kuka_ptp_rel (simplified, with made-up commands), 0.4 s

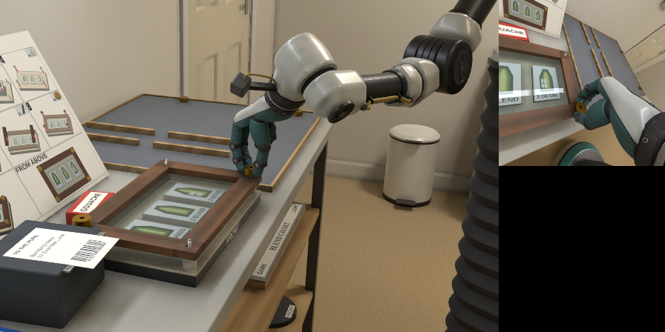R joints 43 -2 51 -38 -99 96, 565 -321 68, 1 0 -100, -15 -99 -1, 16, tips 14 31 124, 24 62 125, 6 62 124, -10 43 56, -22 42 51. Torso joints 389. Base. Camera 1235 373 434, -65 -68 -35, -73 68 3

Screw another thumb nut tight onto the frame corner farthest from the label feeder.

PTP_REL {A1 2.27, A2 0.09, A3 -4.01, A4 1.05, A5 -1.52, A6 5.27}
GRIP(1.2)
SET_thumb({thumb_x 0.2, thumb_y -1.3, thumb_z 0.9})
SET_index({index_x -0.7, index_y 0.4, index_z -0.6})
SET_middle({middle_x 0.0, middle_y 0.0, middle_z 0.2})
